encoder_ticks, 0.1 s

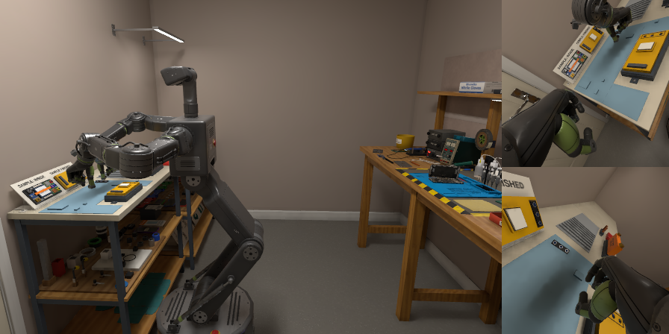R joints 98 1 -113 75 -92 113 -22, 490 -80 64, 0 -14 -99, 3 -99 14, 10, tips 17 29 107, 18 65 107, 6 43 74, -9 40 65, -21 39 59. L joints 80 88 -73 130 87 -59 12, 383 290 132, 0 0 -100, -85 52 0, 19, tips 17 -23 107, 17 -71 108, 6 -43 74, -10 -41 66, -21 -40 59. Torso joints 425. Base. Camera -300 1425 518, 4 -97 -25, -100 -4 -1
3160,2058,767,2899,996,3331,1793,10,17,29,107,18,65,107,6,43,74,-9,40,65,-21,39,59,2955,3052,1215,3526,3034,1379,2185,19,17,-23,107,17,-71,108,6,-43,74,-10,-41,66,-21,-40,59,425,0,0,2048

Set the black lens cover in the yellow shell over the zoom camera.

3158,2091,723,2845,939,3294,1694,10,17,29,106,18,65,107,6,43,74,-9,40,65,-21,39,59,2955,3052,1215,3527,3034,1379,2185,19,17,-22,107,17,-71,108,6,-43,74,-10,-41,66,-21,-40,59,425,0,0,2048
